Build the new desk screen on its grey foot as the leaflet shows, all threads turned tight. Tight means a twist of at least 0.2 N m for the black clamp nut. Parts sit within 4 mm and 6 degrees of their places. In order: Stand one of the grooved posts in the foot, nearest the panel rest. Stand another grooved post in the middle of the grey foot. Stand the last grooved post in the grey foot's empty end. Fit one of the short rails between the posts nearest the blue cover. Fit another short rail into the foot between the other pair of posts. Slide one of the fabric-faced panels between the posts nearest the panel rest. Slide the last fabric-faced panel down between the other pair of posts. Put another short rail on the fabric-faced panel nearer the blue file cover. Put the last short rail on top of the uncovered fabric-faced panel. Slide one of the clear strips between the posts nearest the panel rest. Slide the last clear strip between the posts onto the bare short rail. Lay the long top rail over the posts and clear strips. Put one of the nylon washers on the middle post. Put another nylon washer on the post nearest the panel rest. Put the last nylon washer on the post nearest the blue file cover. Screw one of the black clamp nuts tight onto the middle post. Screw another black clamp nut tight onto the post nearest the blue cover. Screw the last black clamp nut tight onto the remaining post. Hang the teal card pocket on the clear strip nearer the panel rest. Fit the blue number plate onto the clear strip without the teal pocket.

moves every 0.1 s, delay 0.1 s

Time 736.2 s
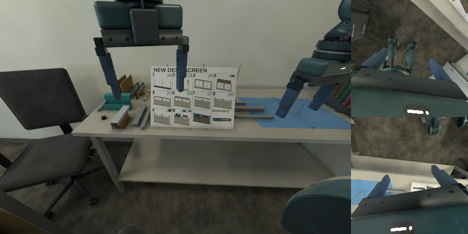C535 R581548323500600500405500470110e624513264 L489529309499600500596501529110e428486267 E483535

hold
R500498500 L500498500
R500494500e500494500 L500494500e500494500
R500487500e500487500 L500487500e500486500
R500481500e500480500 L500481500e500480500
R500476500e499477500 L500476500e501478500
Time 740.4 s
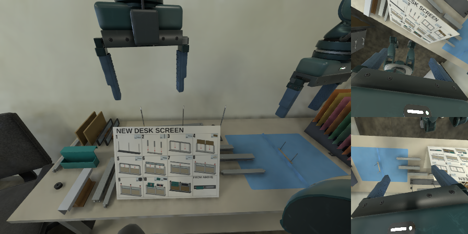C536 R581548323499600500405500470110e623513261 L488529309499600499596501529110e427486264 E483535

B513492497
hold
hold
hold
hold
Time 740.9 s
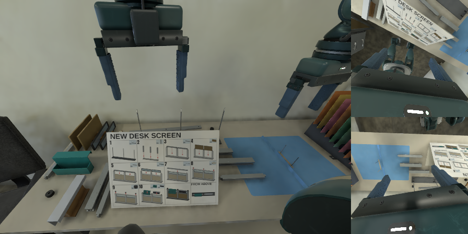C535 R581548323500600501405500470110e624513264 L489529309499600500596501529110e428486267 E483535

hold
hold
hold
R499502499500505500500 L495507499500501500460
R499504499500511500500 L489516499501501500460
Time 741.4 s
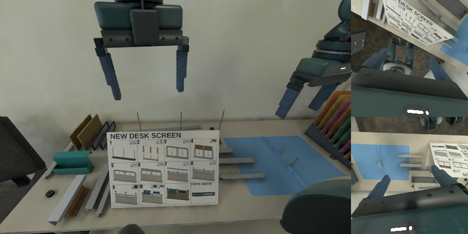C535 R581548323500600501404500471110e624513264 L488529309499600500596501529110e428486267 E483535

R497507498500519500500 L479528498501502500460
R496510497500526500500 L472537497502503500460
R496512496500531500500 L467546497502503501460e465513495
R496513496500533500500 L464550497502503501460e465515494
R495513495500535500500 L462551496502504501463e464518494
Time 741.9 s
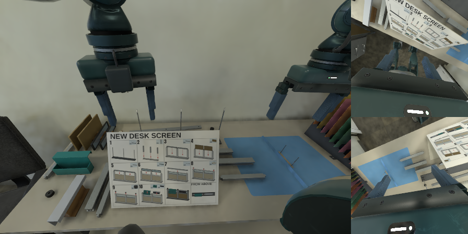C535 R580553321500600501401500513110e623510261 L475547308499600503597501525067e415491266 E483535

R495513495500535500500 L462551496502504500500e465520493
R495513495500535500500 L462552496502504500500
R495513496500535500500 L463551496502504501500
R495513496500535500500e490483494 L462551496502504501500
R495513496500535500500e489482494 L463551497502504500500
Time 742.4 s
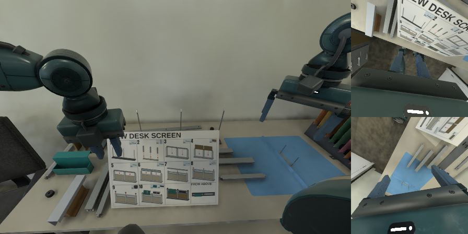C535 R577560319500600501432500573110e619502256 L454577306498600507599500517035e394505261 E483535

R496513496500535500500e488483495 L462551496502504500500
R495513496500535500500 L462551496502503501500
R496513496500535500500 L463551496502503501500e478526487
R495513495500535500500e497496501 L463551496503504501500e477532486
R495513495500535500500e499498503 L462551496503504500500e476542481
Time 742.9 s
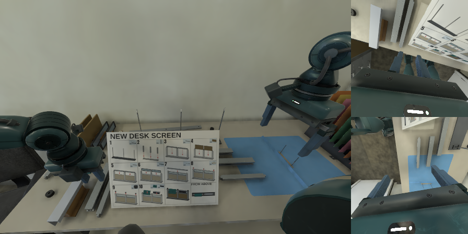C535 R575566317500600500482500598110e614495254 L436601304499599510599500511035e383516256 E483535

R495513496500535500500e500500504 L463550496502503500500e476546479
R496513496500535499500e499499503 L465548497502503501500e482542480
R495513496500534500500e501502504 L471541497502503501500e488534483
R496512496500532500500e502503504 L482532499
R496511497500529500500 L491523501
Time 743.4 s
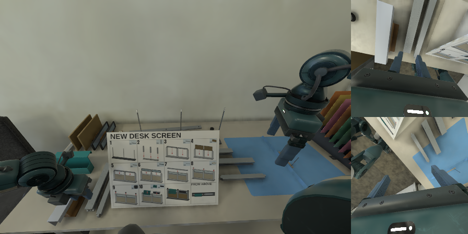C535 R572573315500600500542500591110e614495256 L419625302500599514600500505035e373537247 E483535

R498508498500522500500 L498512502
R498506498500514500500
R499502498500507500500
hold
L500499500500501500500
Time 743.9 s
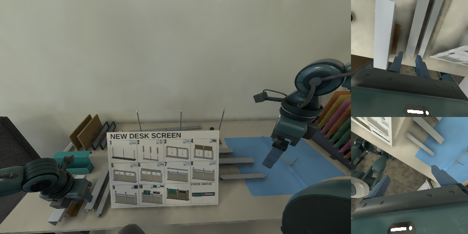C535 R571577314500600500566500575110e612494257 L418630303499599514600500505035e372540247 E483535

hold
hold
hold
L501507503
L501514506
L502519507
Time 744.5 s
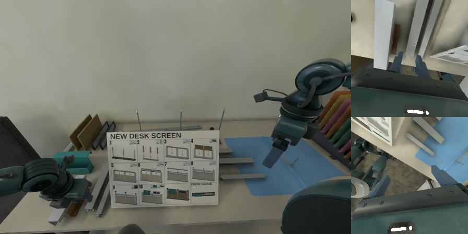C535 R571576314500600500566500575110e612494257 L418630303500599514600500504035e373541247 E483535

L502519507501500500500
L501518506
L500516504
L500514503
L500514501
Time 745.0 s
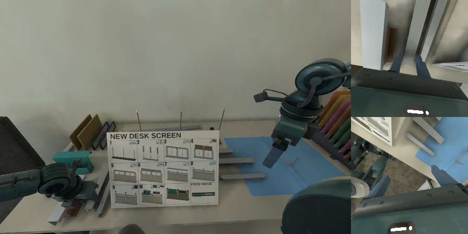C535 R571576314500600500566500575110e612494257 L419640306500599515600500504035e375546252 E483535

L500513501
L500512501
L500507502
hold
L500500500
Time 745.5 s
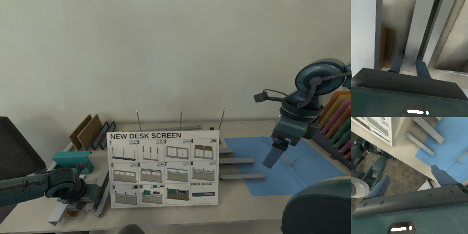C535 R571576314500600500566500575110e612494257 L419646307500599515600500504035e376549254 E483535

L500500500500500500482
hold
hold
hold
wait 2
L500491500
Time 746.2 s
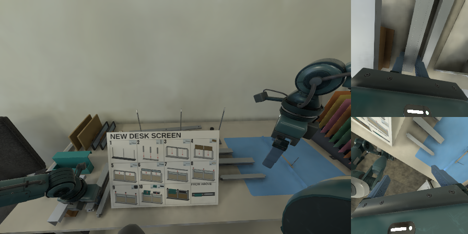C535 R571576314500600500566500575110e612494257 L419646307500599515600500504028e376549254 E483535

L500479500
L500463501
L500452500
L500444501500501500500
L500443501
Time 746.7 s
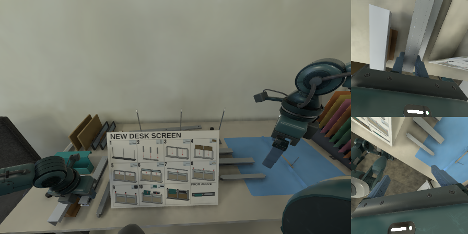C535 R571576314500600500566500575110e612494257 L419627307500599514600500503028e373541248 E483535

L501442503499502500500e497475488
L502442503498504500500e500473492
L503442505497507500500
L503442506497508500500
L504443508496510500500
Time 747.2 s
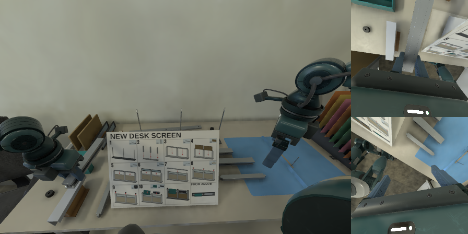C535 R571576314500600500566500575110e612494257 L420600308501599510600500496028e373531245 E483535

L505444510495511501500
L505445511493514502500e514476516
L505446512493515502500e518474519
L505450513493516502500e519477520
L506453513493517502500e521480522
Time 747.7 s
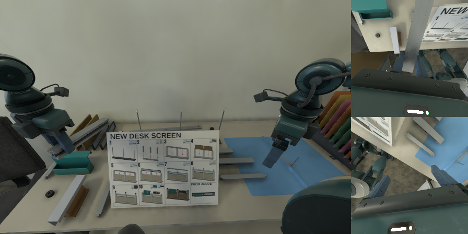C535 R571576314500600500566500575110e612494257 L422572313500600499596500473028e379519251 E483535

L505457513492517503500e524481523
R500501500 L505460513493517504500e526482522
L505463514493517505500e528481521
L505465514493517505500e532476518
L504467514493518505500e536472515
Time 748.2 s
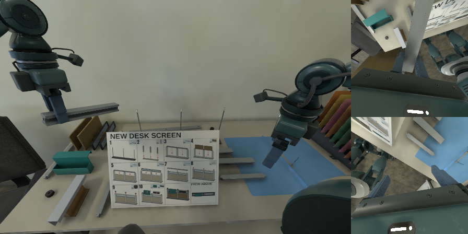C535 R571577314500600500566500575110e612494257 L425549321489598484582500442028e395507264 E483535

L504468514494518506500e539473512
L504469515495518506500e540475511
L504471515495517507500e540480510
L504473515495518507500e540485511
L504476516495518507500e542487509
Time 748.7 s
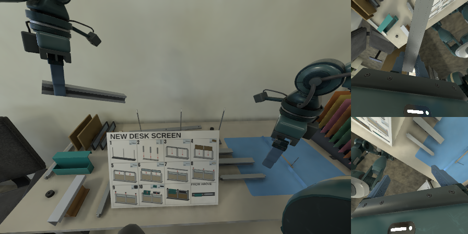C535 R571577314500600500566500575110e612494257 L427535328474594479562500421028e412496269 E483535

L503477516496518508500e541489507
L504478516497518508500e540492506
L504480516497518508500e536497506
L504482516497518508500e531501507
L503485517498518508500e525503507
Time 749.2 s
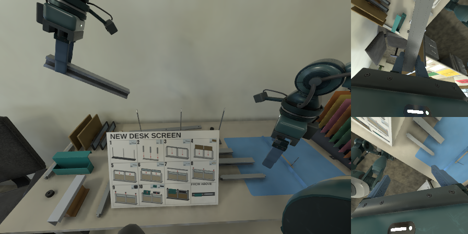C535 R571577314500600500566500575110e612494257 L429522337454587485531500405028e436492275 E483535

L503486517498518509500e519505507
L504488518499518509500
L505490518499518509500
L505492518499518509500
L505493518500518509500
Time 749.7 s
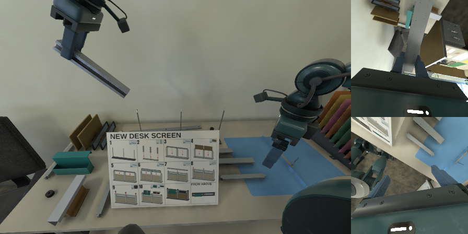C535 R571577314500600500566500575110e612494257 L431517345439579498502500400028e443494277 E483535

L505495518501518508500
L505497518502517508500
L505498519502518508500
L506500519502518508500
L506503519503517508500e487498497
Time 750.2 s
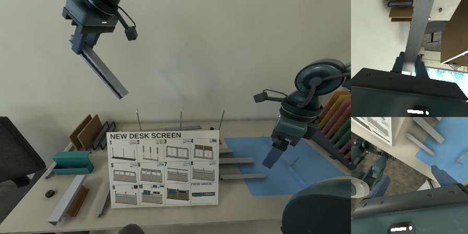C535 R571577314500600500566500575110e612494257 L433516355430569521470499404028e444492275 E483535

L507504519504517508500e484499498
L507506519504518507500e485498497
L508508519504518507500e488496495
L508510519505518507500e489496495
L508511518505518507500
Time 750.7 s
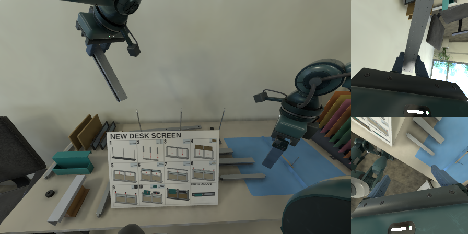C535 R571577314500600500566500575110e612494257 L437519365432556548442499418028e438491274 E483535

L508512518505518507500
L508514519506518506500e484503500
L509515519507518505500e480508503
L509515519507518505500
L509514518507517505500
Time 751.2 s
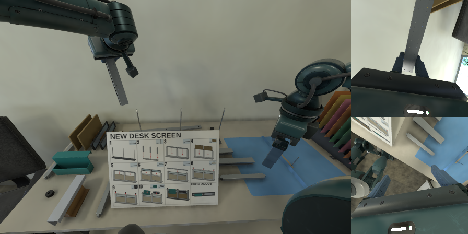C535 R571576314500600500566500575110e612494257 L442526375446542573419499441028e430491273 E483535

L509514518507517505500
L510514518508518504500e482511505
L510514518508518503500e479515506
L510514517508518502500e476522508
L510514516508518503500e476525508
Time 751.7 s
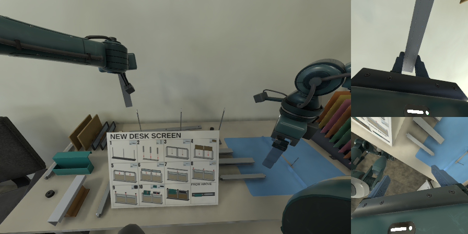C535 R571577314500600500566500575110e612494257 L447534384470528591405499469028e422497275 E483535

L510514516509518502500
L510514515509517501500
L508515511506512501500
L504515506504507501500
L502509502
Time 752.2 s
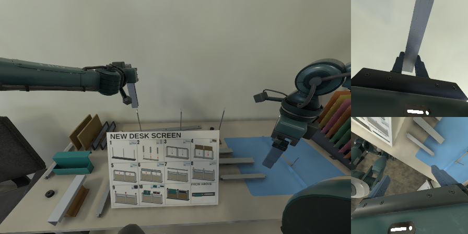C535 R571577314500600500566500575110e612494257 L451542392495515599400499495028e412510279 E483535

hold
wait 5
L500499499
hold
hold
L500499500
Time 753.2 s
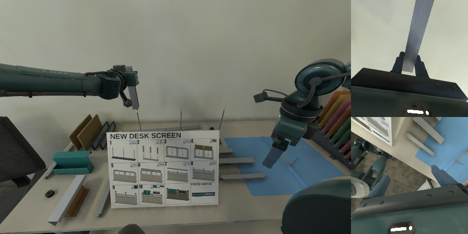C535 R571577314500600500566500575110e612494257 L451543392497514599400499497028e411512280 E483535

L500500501
L500502501
L500504501499500500500
L500505501
L500505501
L500505500
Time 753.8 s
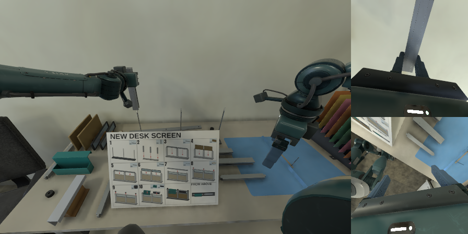C535 R571577314500600500566500575110e612494257 L451545392497515599400499497028e411513280 E483535

L500504500500500499500
L500504500
L500504500
hold
hold
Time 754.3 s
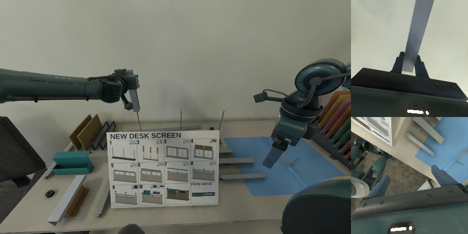C535 R571577314500600500566500575110e612494257 L451547392497515599400500497028e411514281 E483535

hold
L500508499500500500505
L499518499
L499528500
L500533500499500500500
L500537500491500500500
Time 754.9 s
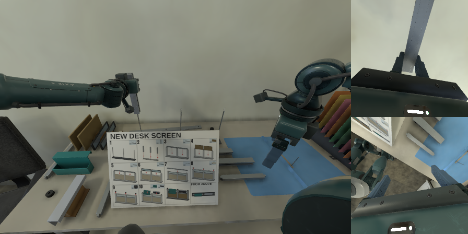C535 R571577314500600500566500575110e612494257 L451551393497513599400500497028e410518282 E483535

L499535501483500500507
L500509500482499500505e511481498
L501503496480500500500e509484498
L500503497479500499500e509487499
L500504499480500499500
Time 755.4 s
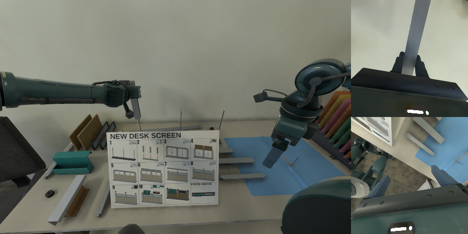C535 R571576314500600500566500575110e612494257 L451563392496541591400499496028e414515283 E483535

L500504498480500499500
L500503497480500500500
L500504497480500500500
L500506497479500499500
L500509497480500499500
